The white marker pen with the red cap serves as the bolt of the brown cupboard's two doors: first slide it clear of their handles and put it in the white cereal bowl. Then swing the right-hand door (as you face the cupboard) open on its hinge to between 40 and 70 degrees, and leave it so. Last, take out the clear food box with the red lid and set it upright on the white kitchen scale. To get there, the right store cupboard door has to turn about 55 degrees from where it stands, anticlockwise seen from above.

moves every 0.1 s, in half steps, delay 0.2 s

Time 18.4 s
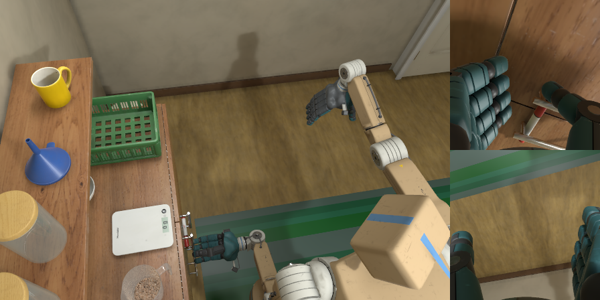C558 R630788479502600501400502508156t500404681i543593684m514593684r486593684l457593684e657752407 L492876355402502478507410458041t500536680i543469683m514469683r486469683l457469683e566835298

L503486597504502486500t500499500i500502500m500502500r500502500l500502500
L491480596501506486500t500496500i500505500m500505500r500505500l500505500
L483474595499508487500t500499500i500501500m500501500r500501500l500501500
L475470592498510489500t500490498i500503499m500503499r500503499l500503499
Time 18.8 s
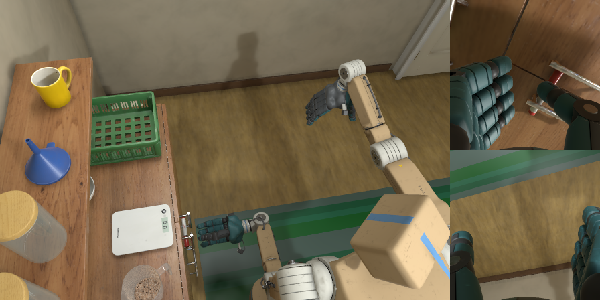C558 R629789479502600501400502507156t500404681i543593684m514593684r486593684l457593684e657752407 L494874376403511479500411455034t500532680i543472683m514472683r486472683l457472683e564833315

L465464584495510494500t500499500i500502500m500502500r500502500l500502500
L453462571492508499500t500497500
L435462541490504509500t500492497i500504499m500504499r500504499l500504499
L427466514488500516500t500500501i500500501m500500501r500500501l500500501
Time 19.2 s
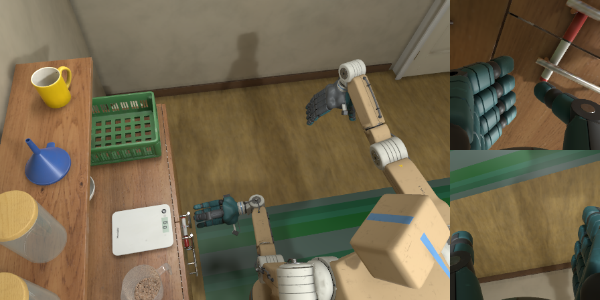C558 R630789479502600501400502507156t500404681i543593684m514593684r486593684l457593684e657752407 L486866395402514484494409459028t500528679i543474683m514474683r486474683l457474683e556829328

L453482499489500512500t500502501
L487494498i500499501m500499501r500499501l500499501
hold
hold
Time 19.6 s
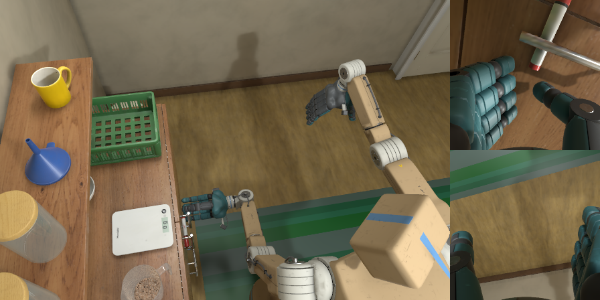C558 R630789479502600501400502508156t500404681i543593684m514593684r486593684l457593684e657752407 L476862397401505483501406466027t500527680i543475684m514475684r486475684l457475684e550826332

hold
hold
L501502499
L503502497
hold
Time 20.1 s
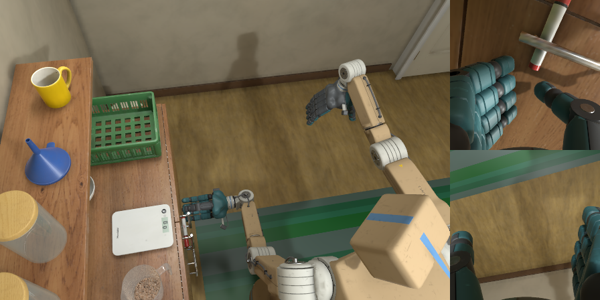C558 R630789479502600501400502508156t500404681i543593684m514593684r486593684l457593684e657752407 L476862396401505484501406466028t500528680i543475684m514475684r486475684l457475684e550827332

hold
hold
L498500486
L496498471
L494498466
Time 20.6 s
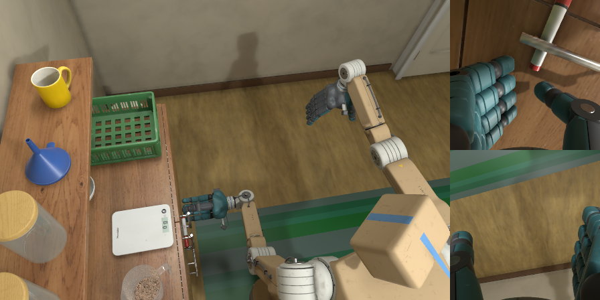C558 R629789479502600501400502507156t500404681i543593684m514593684r486593684l457593684e657752407 L476862396401505484501406466028t500528680i543475684m514475684r486475684l457475684e550827330

L493498468
L495498473
L496498477
L495500486
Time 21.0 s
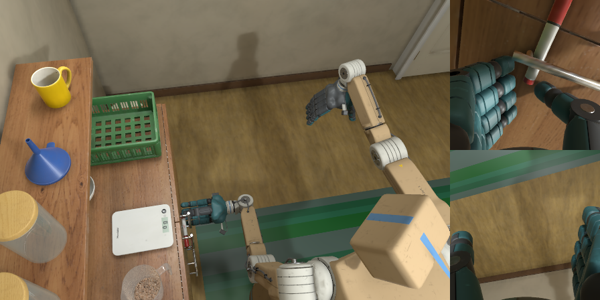C558 R630789479502600501400502508156t500404681i543593684m514593684r486593684l457593684e657752407 L475861389401505484500406466028t500528680i543475684m514475684r486475684l457475684e550830322

L492502491
hold
R502502496
Lt500503502
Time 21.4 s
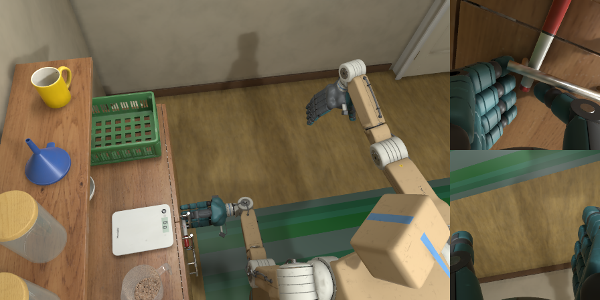C558 R630789480502600501400502508156t500404681i543593684m514593684r486593684l457593684e657752407 L475861388401505484501406466026t500527679i543475684m514475684r486475684l457475684e550831321

hold
Lt500500502i500504500m500504500r500504500l500504500
R500500497 L496502496t500497501i500506500m500506500r500506500l500506500
L502502496t500496501i500506500m500506500r500506500l500506500
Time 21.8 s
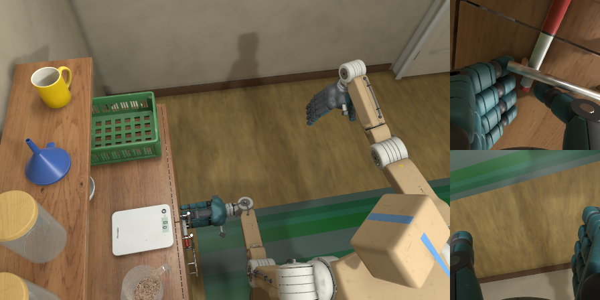C558 R630789479502600501400502507156t500404681i543593684m514593684r486593684l457593684e657752407 L475861388401504484501406466026t500527680i543475684m514475684r486475684l457475684e550831321

L502504496501500499500t500495500i500502500m500506500r500506500l500506500
Lt500495500m500506500r500506500l500506500
Lt500494499i500499499m500507499r500507499l500507499
R502500496 L500500497t500495500m500507499r500507499l500507499
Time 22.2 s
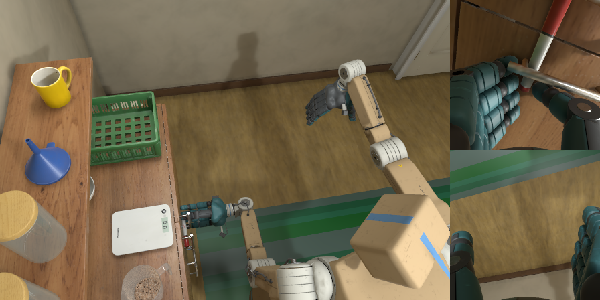C558 R629789479502600501400502507156t500404681i543593684m514593684r486593684l457593684e657752407 L475861387401504484502406465017t500523680i543480684m514480684r486480684l457480684e550831321

Lt500495500m500507499r500507499l500507499
Lt500501500m500502499
Lt500501500
Lr500507499l500507499
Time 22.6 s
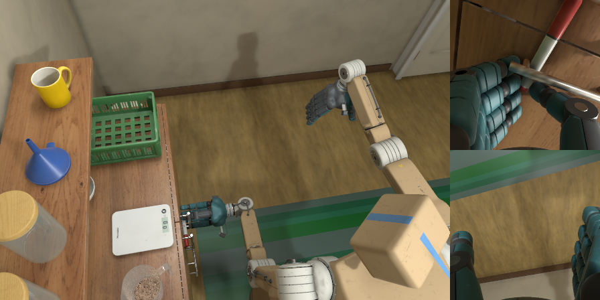C558 R630789479502600501400502508156t500404681i543593684m514593684r486593684l457593684e657752407 L475862387401505484501406465011t500519681i543483684m514483684r486483684l457483684e550831321

hold
hold
L501500504t500497499i500503499m500503499r500503499l500503499
L502500514t500493497i500504498m500504498r500504498l500504498
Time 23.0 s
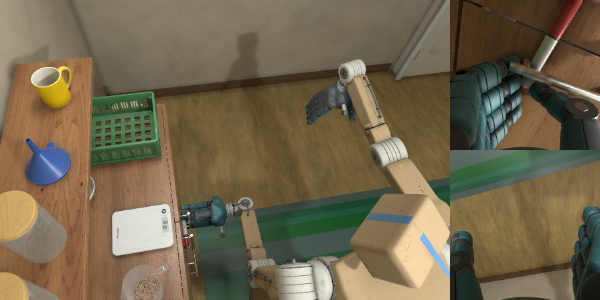C558 R630789479502600501400502508156t500404681i543593684m514593684r486593684l457593684e657752407 L475862387401505484501406465012t500520680i543483684m514483684r486483684l457483684e550831321

L501498526t500489496i500505498m500505498r500505498l500505498
R503502497 L498498531499502499500i500505498r500505498l500505498
L496496535t500493498i500503499m500503499r500503499l500503499
L496492535500502497500t500497499i500502500m500502500r500502500l500502500
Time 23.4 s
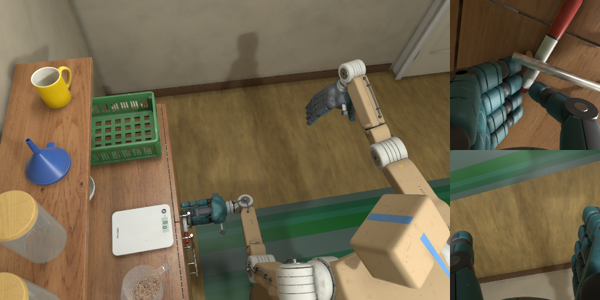C558 R629789479502600501400502507156t500404681i543593684m514593684r486593684l457593684e657752407 L475861392401505484501406466008t500518680i543485683m514484683r486485683l457485683e549829326

L496484538502502496500
L495480539502504496500
L495478542500504494500i500502499m500502499
L495478542500502494500
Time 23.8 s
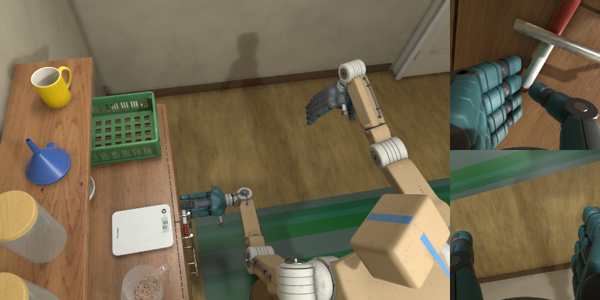C558 R630789479502600501400502507156t500404681i543593684m514593684r486593684l457593684e657752407 L473858401401507486499406465009t500519680i543484684m514484684r486484684l457484684e548825333

L496476544502502493500t500495499
L496476544t500496499r500502499l500502499
L496476544500502494500
L497474545502504493500
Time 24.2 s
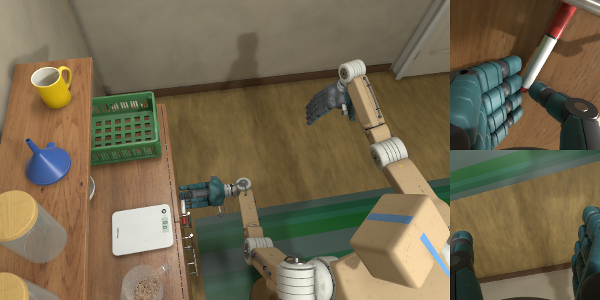C558 R630789479502600501400502508156t500404681i543593684m514593684r486593684l457593684e657752407 L472853411401511487494407465009t500519680i543484684m514484684r486484684l457484684e546821341

L500470548503504495500
L505462551504504496500
L510440553511502498500
L511418552521500500500
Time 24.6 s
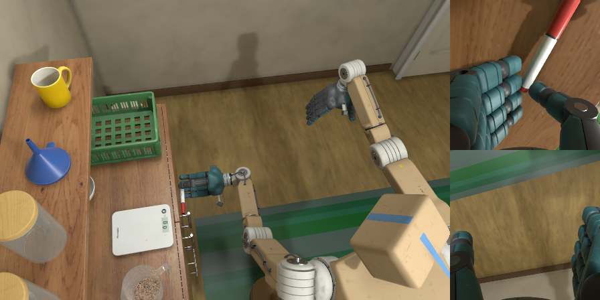C558 R630789479502600501400502508156t500404681i543593684m514593684r486593684l457593684e657752407 L472847422402515490490408463009t500519680i543484684m514484684r486484684l457484684e545815350

L510404547527498497500
L507402542527496497500
L504398534527496497500
L500400530527496495500
